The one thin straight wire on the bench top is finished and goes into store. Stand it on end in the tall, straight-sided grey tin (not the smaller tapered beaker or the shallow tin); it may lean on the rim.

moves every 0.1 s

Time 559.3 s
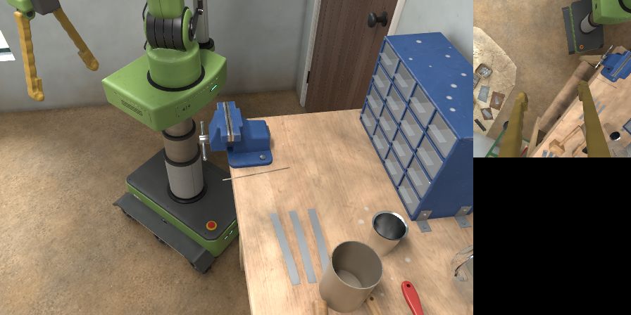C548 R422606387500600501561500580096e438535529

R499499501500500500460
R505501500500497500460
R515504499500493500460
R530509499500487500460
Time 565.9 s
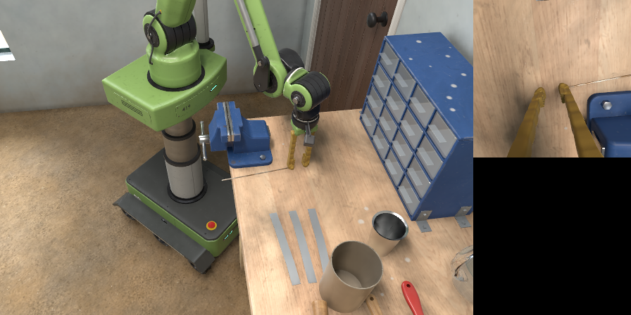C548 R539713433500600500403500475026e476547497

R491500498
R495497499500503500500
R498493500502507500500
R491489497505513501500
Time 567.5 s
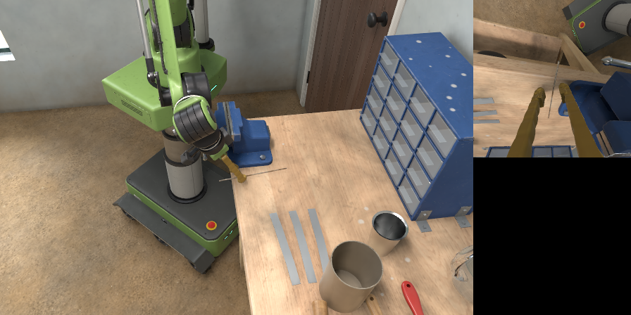C548 R495709421538590520452501588028e450545487

R468505498504524493500
R475505497502518495500
R485503498501511498500
R493502498501506500500
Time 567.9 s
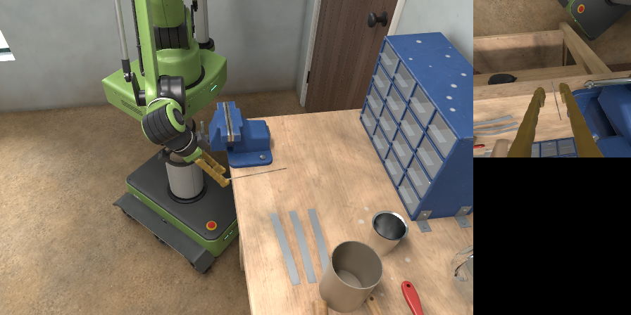C548 R486711420548587512475500597028e444546483

hold
R499499501500500500500
hold
hold
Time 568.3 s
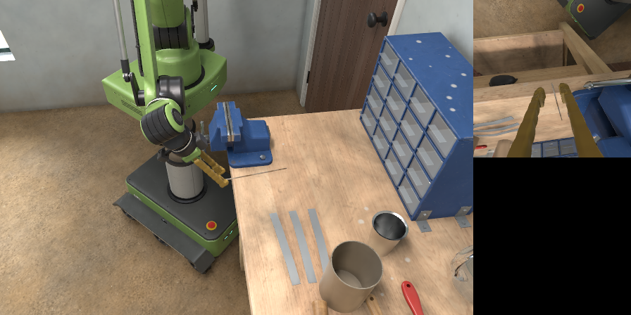C548 R486711420548587512475500597028e444546483

R500500501
R502501502
R502504502
R501507502
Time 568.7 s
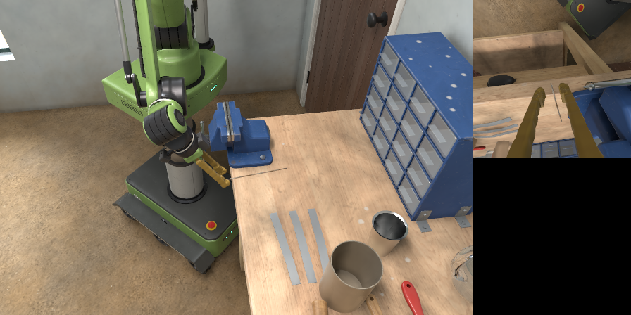C548 R487713420548587512475500597028e444546482

R500506501
R499504500
R499502500
hold
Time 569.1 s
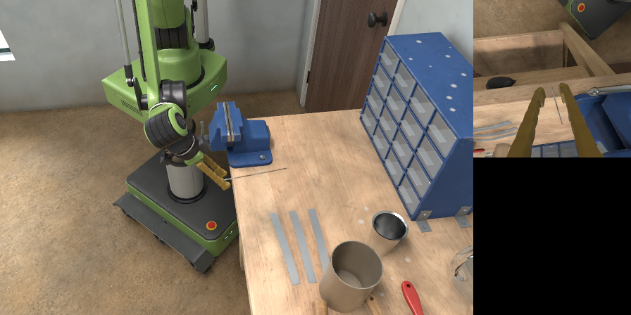C548 R487715420548587512475500597028e445548479

hold
R499499501500501500472
hold
hold
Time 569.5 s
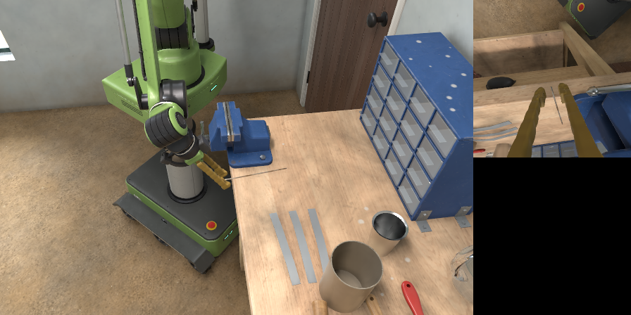C548 R487715420548587512476500597022e445548480

hold
hold
hold
hold
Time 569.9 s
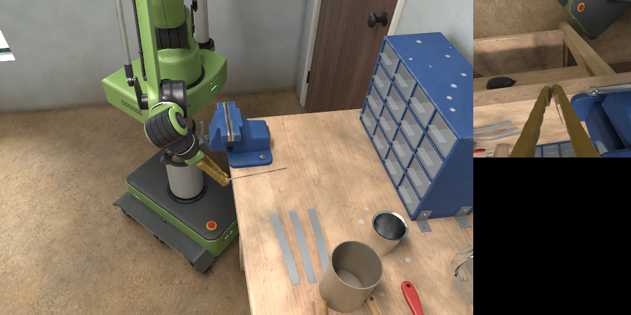C548 R487715420548587512476500597002e445548480

hold
hold
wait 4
R498499500
R497498500
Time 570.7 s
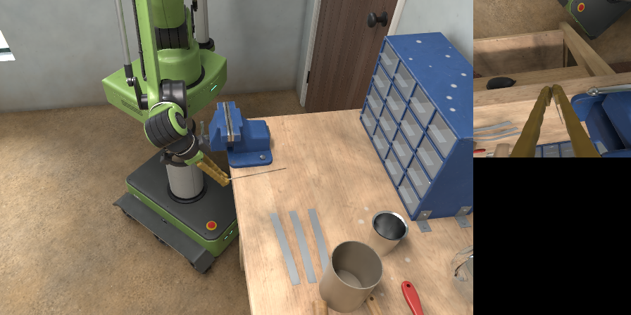C548 R487715420548587512476500597001e445548480

hold
hold
hold
R499492501
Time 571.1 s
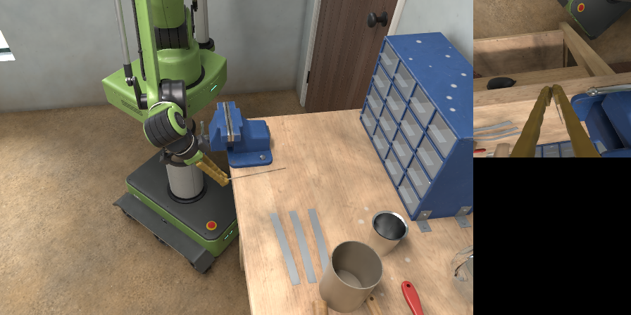C548 R487714420548587512476500597001e444548480

R499483500500499500500
R500470500500499501500
R501458497499499503500
R503449495498497506500
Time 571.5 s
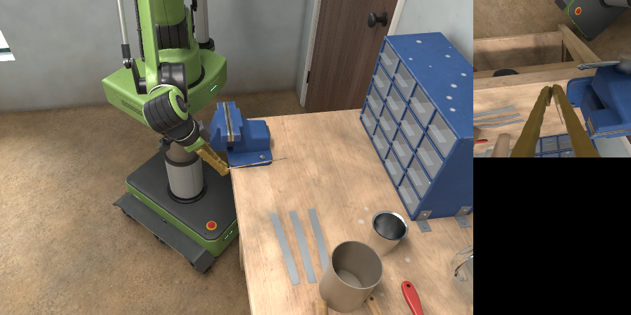C548 R487699419544589513474499596001e444542494

R505445491497496508500
R508445486496495510500
R511443482495494512500
R514445477494494513500
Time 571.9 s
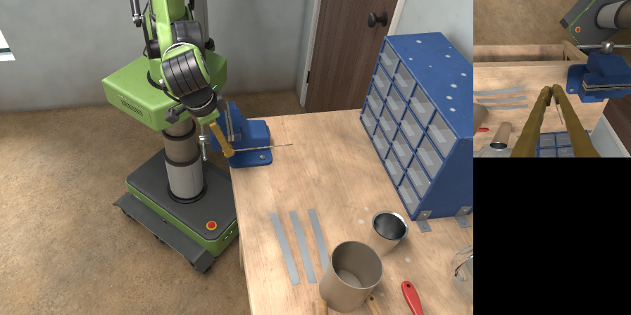C548 R491675412526596511465499594001e443536516

R517446473494494514500
R520451469494494513500
R523454464493494513500
R525459461493494513500
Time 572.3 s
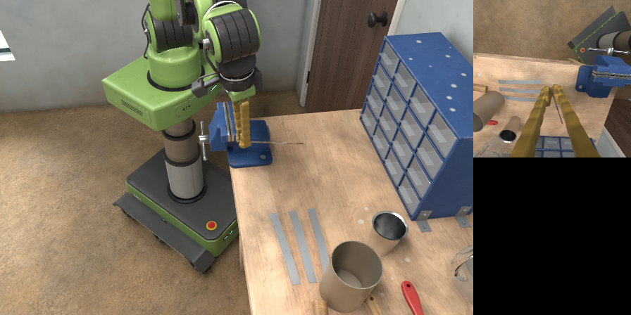C548 R499656400507600505458499591001e445536519

R526463459492493513500
R528467455492493513500
R530471454492493513500
R531475451491493513500
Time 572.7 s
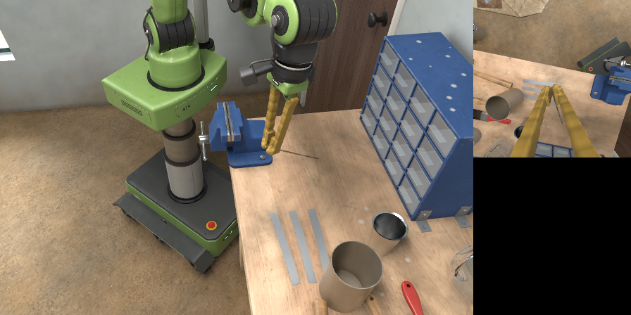C548 R512641380487599494449498586001e454539507

R532478450490493513500
R532482450490493513500
R534486449490493512500
R534490448489493512500
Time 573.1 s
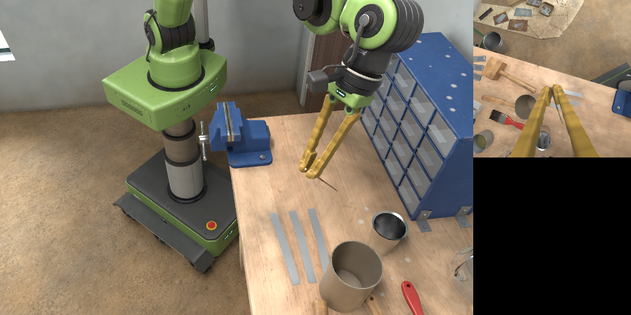C548 R529632355467592477439498580001e468546491

R534492447489493512500
R534496449489493512500
R531499452489493511500
R523499464491494508500
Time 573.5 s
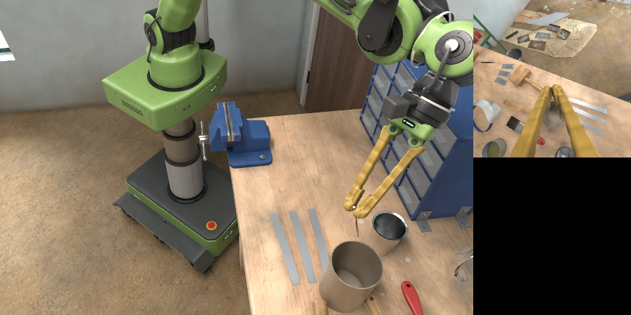C548 R544630334455580461432498574001e483559476

R515500476494496505500
R506500489496498502500
R502500497
hold
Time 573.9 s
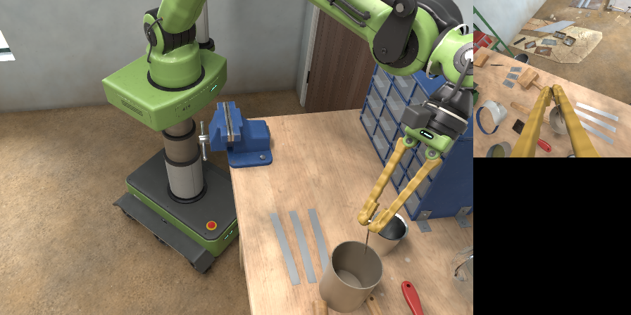C548 R547630329454577456431500572001e488563472

hold
R498505499
R496513499
R496524498
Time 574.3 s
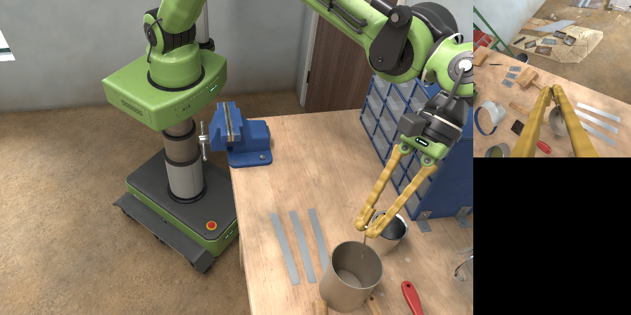C548 R546635329454577456430500572001e488564472

R496532499
R497536499
R498537500
R499536500
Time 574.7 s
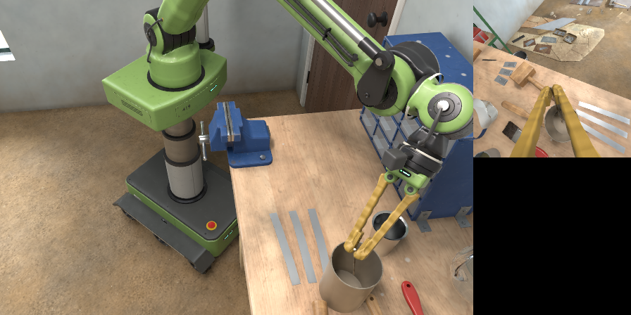C548 R545652328454577455430500572001e489566469

R499536501
R499533501
R499529500
R499520501
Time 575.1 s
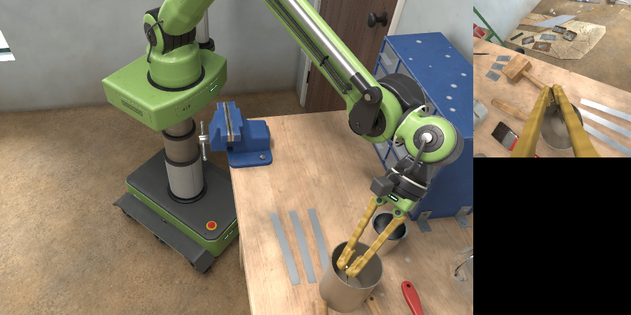C548 R545665328454577456430500572001e491570466

R499512501
hold
R499500500
hold
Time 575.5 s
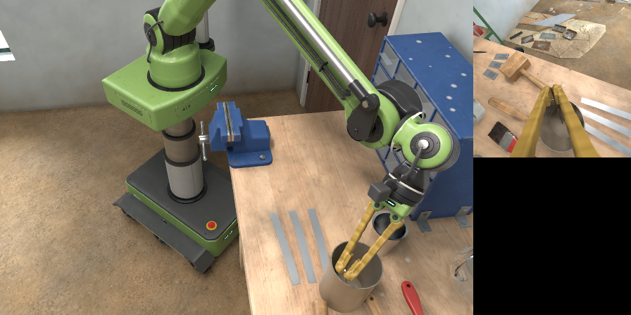C548 R545669328454577456430500572001e492571465

hold
hold
hold
R500498501
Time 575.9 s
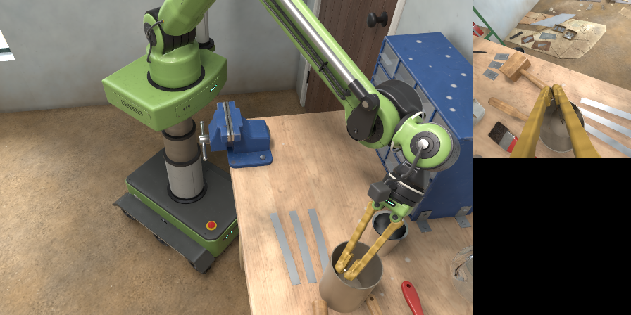C548 R545668328454577456430500572001e492571465

hold
hold
hold
R499499500
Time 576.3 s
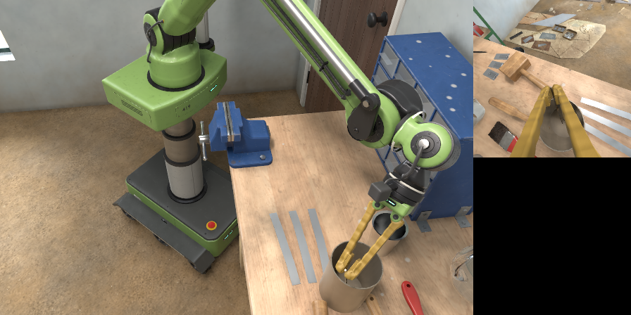C548 R545668328454577456430500572001e492571465

R499501500
R499502500
R499502501
R499501501
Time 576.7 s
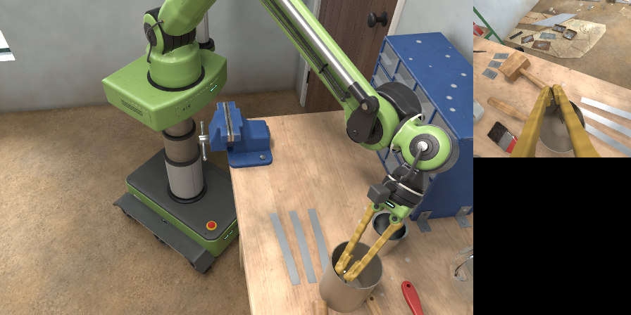C548 R545670328454577456430500572001e492571465

R499501500
R499502500
R499499501
hold
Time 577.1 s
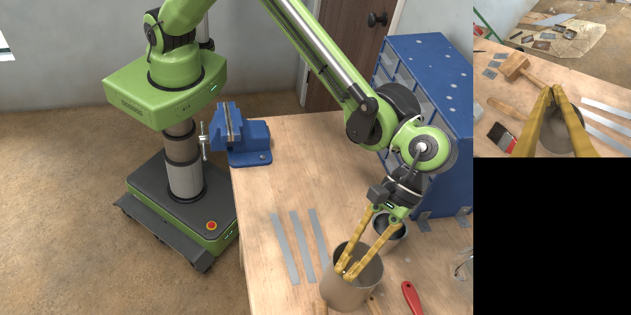C548 R545670328454577456430500572001e492571465

hold
hold
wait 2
R500499500500500500522
hold
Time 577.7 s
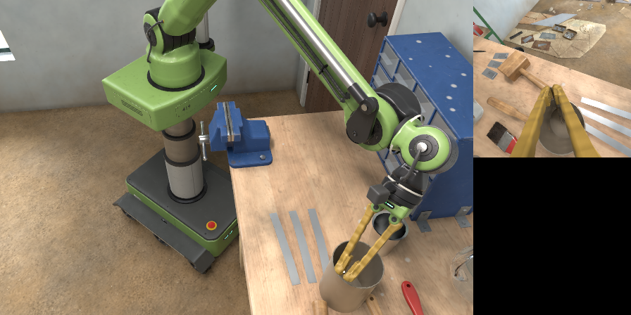C548 R545670328454577456430500572001e492571465

hold
hold
hold
hold
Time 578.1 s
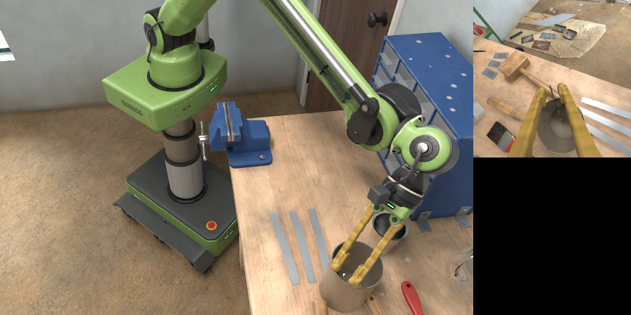C548 R545670328454577456430500572026e492571465

hold
hold
R501493503500500500540
R504486506500500500540
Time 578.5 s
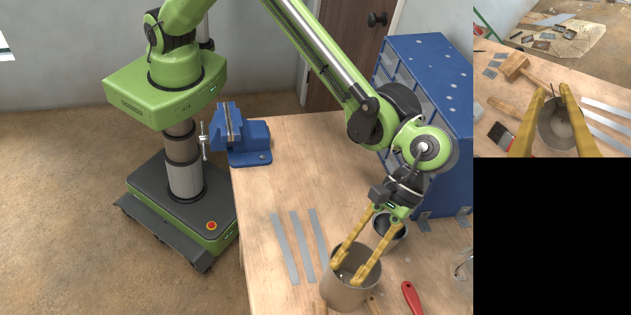C548 R545669328454577456431500572028e492571465

R508475509500500500540
R511466511500500500540
R511460511500500500540
R509457510500500500540
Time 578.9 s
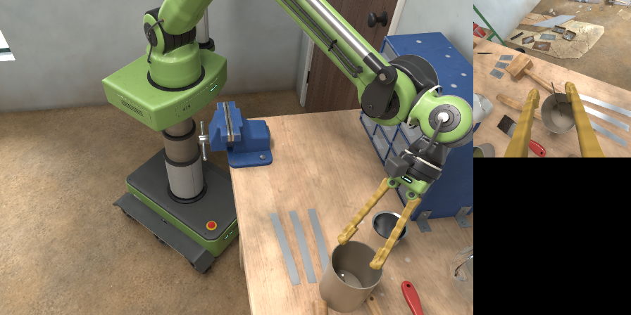C548 R550656333454577456431499572055e492567470

R507458508499500500540
R505461507499500500532
R503471505
R501483502
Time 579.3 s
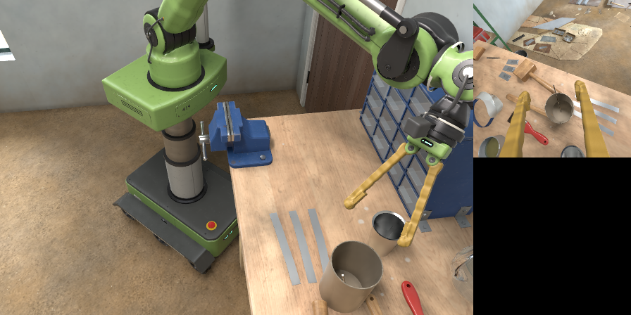C548 R553640336454577456431500572091e490564474

R500492501
hold
R499498500
hold
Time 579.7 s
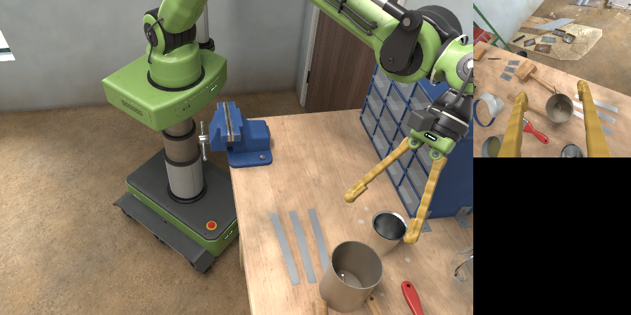C548 R553638336454577456431500572096e490563474

hold
hold
hold
hold
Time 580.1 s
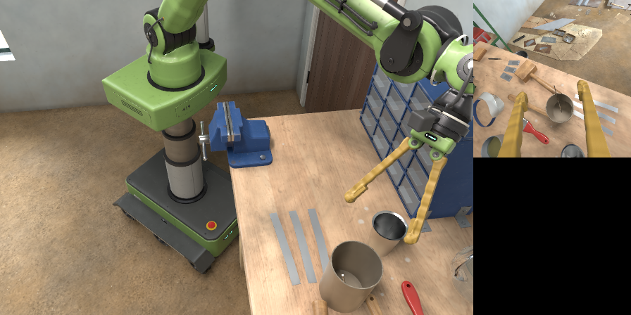C548 R553638336454577456431500572096e490563474

hold
hold
hold
hold
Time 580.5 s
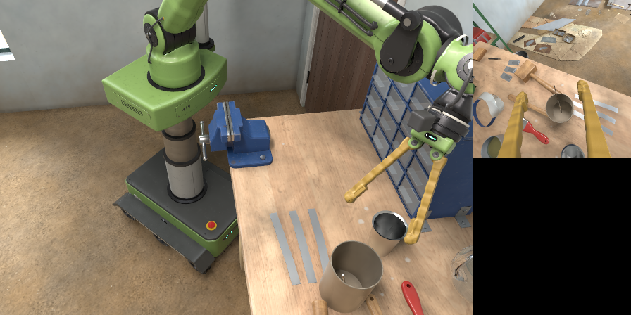C548 R553638336454577456431500572096e490563474

done
